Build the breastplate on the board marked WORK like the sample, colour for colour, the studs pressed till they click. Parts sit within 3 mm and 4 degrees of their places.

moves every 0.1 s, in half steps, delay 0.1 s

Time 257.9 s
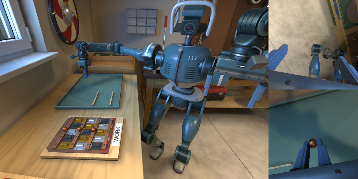C527 R414592474500600501497499600017e467550528 L575553338500600499417500556110e647510357

R551500398
R551502398
R551502398
R550500400e466516435
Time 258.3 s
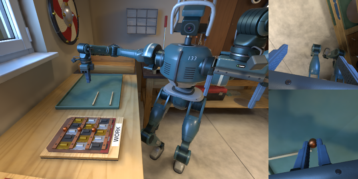C527 R427593450500600500497500600017e459555515 L575553338500600499417500556110e647510357

R551500398e469514429
R551500398e472514421
R551500398e475516412
R551500398e480514412
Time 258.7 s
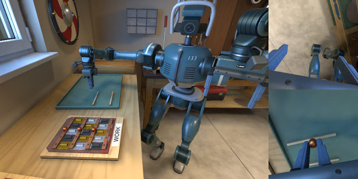C527 R436593431500600500497500600017e454557503 L575553338500600499417500556110e647510356

R551500398e486512409
R551500398e490504405
R551500398e496492405
R550500400e503492404
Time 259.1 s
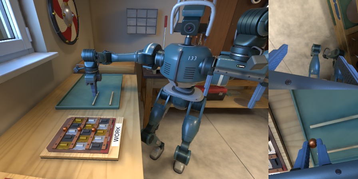C527 R447593410500600500497499600017e451559484 L575554338500600499417500556110e647510357

R551498398e509484407
R551502401e516480402
R551500398e523482401
R551500398
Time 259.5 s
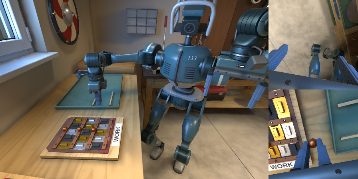C527 R459592385500600500497500600017e454555458 L575553338500600499417500556110e647510356

R551506398
R550508400
R547518405
R541526417
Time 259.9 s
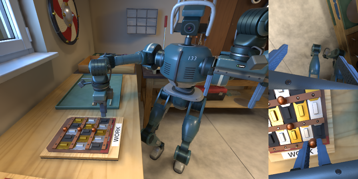C527 R470594364500600501497499600017e464554437 L575553338500600499417500556110e647510357

R528534443
R516536467
R504524487
hold
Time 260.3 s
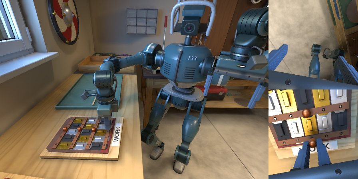C527 R474601356500600500497500600017e470557430 L575553338500600499417500556110e647510357

hold
R501504501
R501508501
R500514500
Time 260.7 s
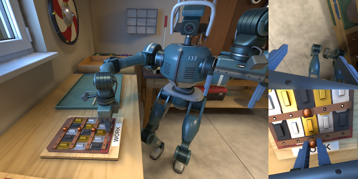C527 R474602356500600500497500600017e469557430 L575553338500600499417500556110e647510357

R500518500
R500516500
R500508500
R500502500
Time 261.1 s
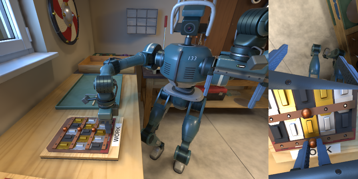C527 R474605356500600500497500600017e469558430 L575553338500600499417500556110e647510357

hold
hold
R500500500500500500510
R500500500500500500505
hold
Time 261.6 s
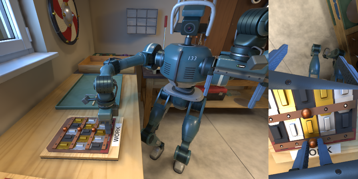C527 R474605356500600500497500600024e470559430 L575553338500600499417500556110e647510357

hold
R500496500
R500488500
R500480500
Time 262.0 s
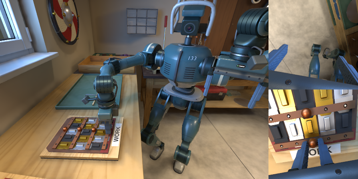C527 R474604356500600500497500600022e470558430 L575553338500600499417500556110e647510357

R500480500
R500486500
hold
hold
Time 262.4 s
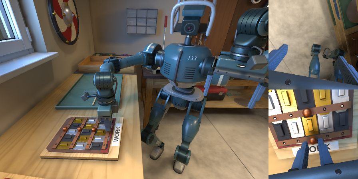C527 R474601356500600500497500600022e470557430 L575553338500600499417500556110e647510357

R500500500501500501478
hold
hold
hold
hold
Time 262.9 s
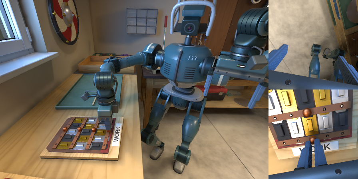C527 R474601356499600501497499600003e470556430 L575553338500600499417500556110e647510357

hold
R500502500
R500508500
R500516500
